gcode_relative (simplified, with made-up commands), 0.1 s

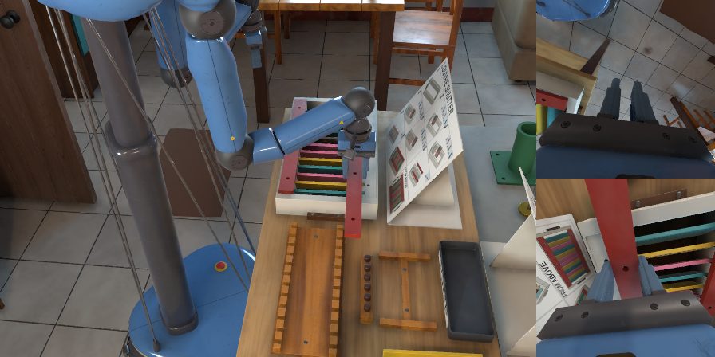R 409 -264 106, 0 1 -100, -87 48 0, 40. L 351 331 147, 6 3 -100, 24 97 4, 20. Base. Camera -171 -1277 1118, 24 71 -66, 93 -36 -6

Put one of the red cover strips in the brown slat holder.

T1 G91 G1 X-16.1 Y-17.6 Z-0.1 A0.0 B0.0 C0.0 S0.0
